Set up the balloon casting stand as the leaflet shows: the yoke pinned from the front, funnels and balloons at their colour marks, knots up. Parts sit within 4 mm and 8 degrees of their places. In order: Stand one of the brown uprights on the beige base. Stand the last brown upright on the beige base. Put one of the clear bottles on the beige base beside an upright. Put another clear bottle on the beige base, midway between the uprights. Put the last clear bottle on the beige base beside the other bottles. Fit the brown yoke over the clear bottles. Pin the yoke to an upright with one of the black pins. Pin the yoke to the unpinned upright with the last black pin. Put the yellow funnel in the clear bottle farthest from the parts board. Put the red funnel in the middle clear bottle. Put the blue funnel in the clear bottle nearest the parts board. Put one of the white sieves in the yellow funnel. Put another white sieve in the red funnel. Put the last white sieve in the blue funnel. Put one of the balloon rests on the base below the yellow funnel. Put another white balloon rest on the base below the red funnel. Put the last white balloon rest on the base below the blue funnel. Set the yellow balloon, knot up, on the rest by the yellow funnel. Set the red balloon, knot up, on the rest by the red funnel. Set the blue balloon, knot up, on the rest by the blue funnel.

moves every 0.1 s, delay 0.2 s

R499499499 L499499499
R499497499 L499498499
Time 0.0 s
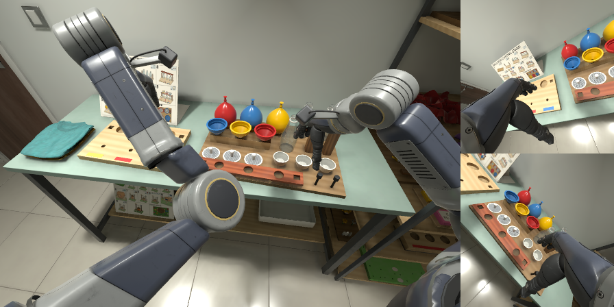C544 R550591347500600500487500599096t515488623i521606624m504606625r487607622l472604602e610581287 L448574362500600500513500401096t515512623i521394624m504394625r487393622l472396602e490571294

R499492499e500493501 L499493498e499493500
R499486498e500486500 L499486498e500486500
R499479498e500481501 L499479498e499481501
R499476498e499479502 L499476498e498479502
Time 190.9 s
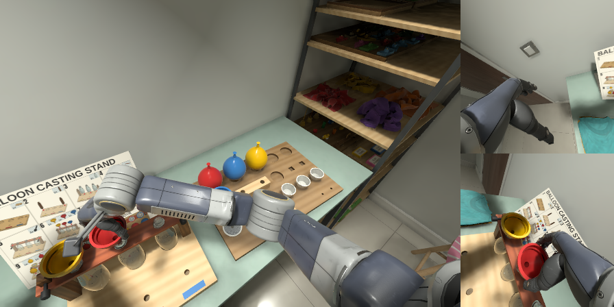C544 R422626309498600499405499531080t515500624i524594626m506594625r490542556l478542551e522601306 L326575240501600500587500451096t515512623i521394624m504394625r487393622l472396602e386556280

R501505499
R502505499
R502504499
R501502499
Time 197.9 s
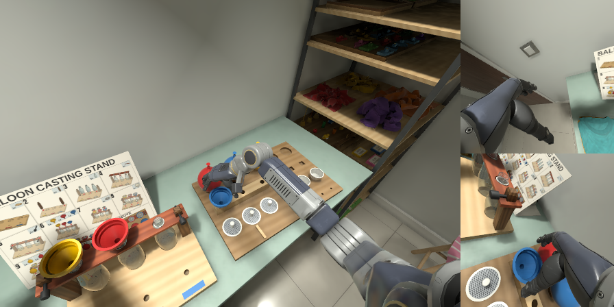C544 R491652357500600500406500533096t515488623i524606624m506606626r490540566l478539560e567617296 L326575240501600500587500451096t515512623i521394624m504394625r487393622l472396602e385556279

R501519500
R501515499
R501509499
hold
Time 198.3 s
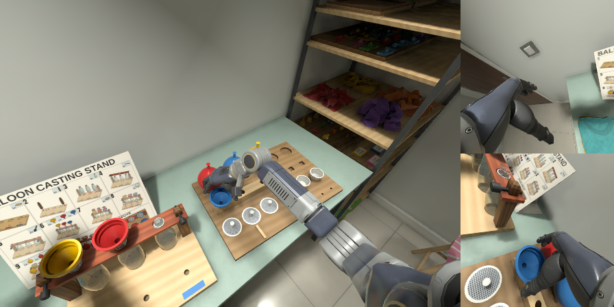C544 R491659358500600500406500533096t515488623i524606624m506606626r490540566l478539560e566619294 L326575240501600500587500451096t515512623i521394624m504394625r487393622l472396602e385556279

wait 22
Rt500505501i499496501m500498500
Rt500510501i499492501m500495499
Rt500509501i500493501m500496500
Rt500507500i500495500m500495500
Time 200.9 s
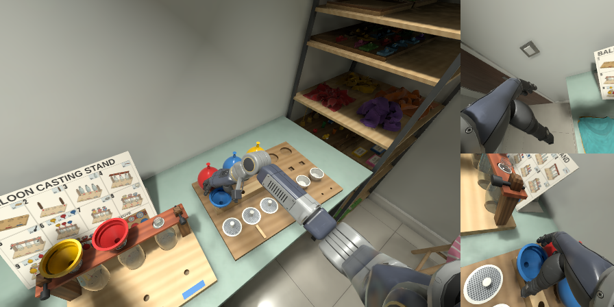C544 R491660358500600500406500533096t515491624i524603625m506605626r490540566l478539560e566619294 L326575240501600500587500451096t515512623i521394624m504394625r487393622l472396602e385556279

Rt500506500i500495500m500495500
Rt500506500m500495500
Rt500501500i500501500m500495500
Ri500501500m500495500
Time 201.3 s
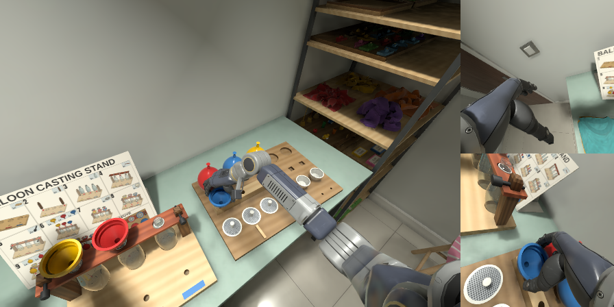C544 R491660358500600500406500533083t515499624i524596625m506598625r490540566l478539560e566619294 L326575240501600500587500451096t515512623i521394624m504394625r487393622l472396602e385556279

Rm501500500
Rt500509501i500496501m500499500
Rt500515501i500493501m500496500r500500497l501500497
Rt500519501i500491501m500493500
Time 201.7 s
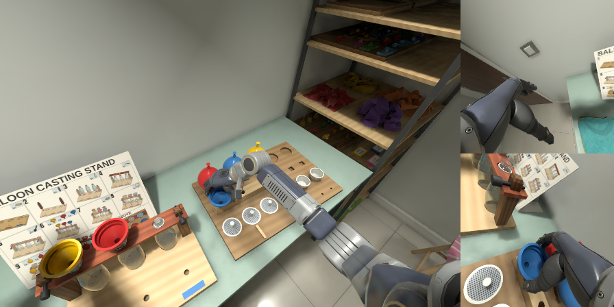C544 R491660358500600500406500533083t515499624i524597625m506596625r490540566l478539560e566619294 L326575240501600500587500451096t515512623i521394624m504394625r487393622l472396602e385556279

R501499499m500492500r500500497
R501493499t501517500i499492501r500500497l501501497
R500483499
R500475499r500500497l500500498
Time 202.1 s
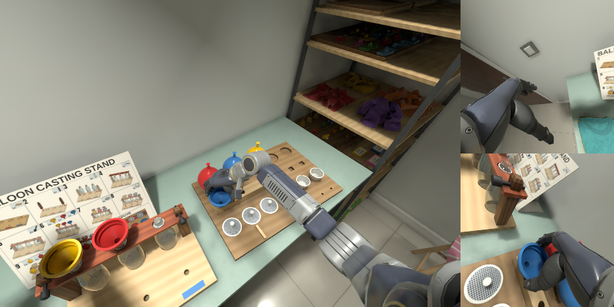C544 R491660358500600500406500533079t515501624i524595626m506595625r490540562l479539557e566619294 L326575240500600500587500451096t515512623i521394624m504394625r487393622l472396602e385556279

R500472498r500500497l500500498
R495469495
R487467490r500501498l500501498e499489513
R481463486500499500500
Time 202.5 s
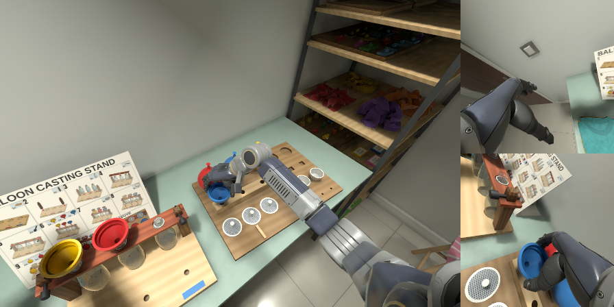C544 R490649357500600500406500533079t515501624i524596626m506596625r490540559l479540554e567616297 L326575240501600500587500451096t515512623i521394624m504394625r487393622l472396602e385556279

R477460483
R475458482r499501499l500501499
R475458481
R474459480
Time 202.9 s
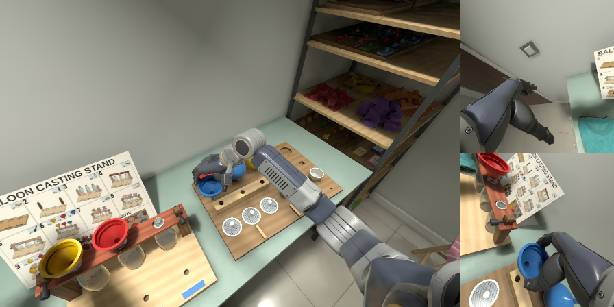C544 R481633351500600500405500532079t515501624i524596626m506596625r490541557l479541552e563610304 L326575240501600500587500451096t515512623i521394624m504394625r487393622l472396602e385556279

R472461479r500501499
R469467476500499500500
R465474473e475481514
R463485471
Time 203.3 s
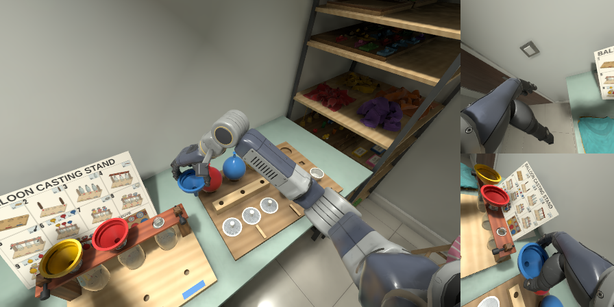C544 R468616343500600500405500532079t515501624i524596626m506596625r490542556l478541551e554602311 L326575240500600500587500451096t515512623i521394624m504394625r487393622l472396602e385556279

R463497469
R468505472
R475508477500499501500
R483510484
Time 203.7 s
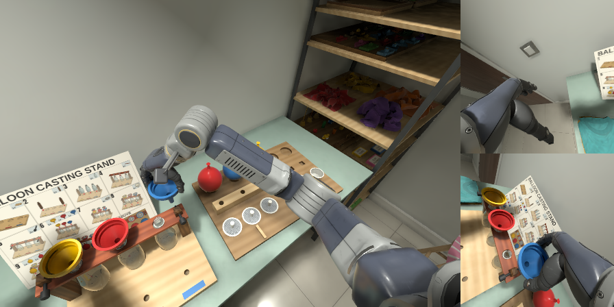C544 R452611330501600500405501531079t515501624i524596626m506596625r490542556l478541551e543598313 L326575240501600500587500451096t515512623i521394624m504394625r487393622l472396602e386556279

R490510490
R496509494
R500507497
R501505499
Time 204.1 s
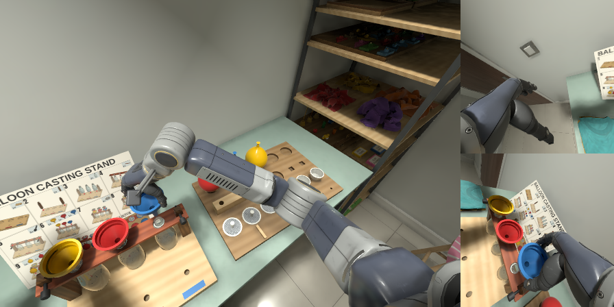C544 R445616324500600500405500531079t515501624i524596626m506596625r490542556l478541551e539600312 L326575240500600500587500451096t515512623i521394624m504394625r487393622l472396602e386556279

R501504499
R501502499
hold
hold
